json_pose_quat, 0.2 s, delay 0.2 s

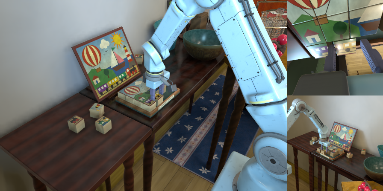R 517 -148 51, -1 1 -100, -2 -100 -1, 48. Base. Camera 104 513 595, 47 -68 -57, -82 -58 1
{"arm": {"position": [0.517, -0.148, 0.051], "rotation": [0.003, -1.000, 0.012, 0.004], "gripper": 0.048}, "base": [0.000, 0.000, 0.000]}

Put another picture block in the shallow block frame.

{"arm": {"position": [0.519, -0.145, 0.089], "rotation": [0.002, -0.999, 0.037, 0.003]}}
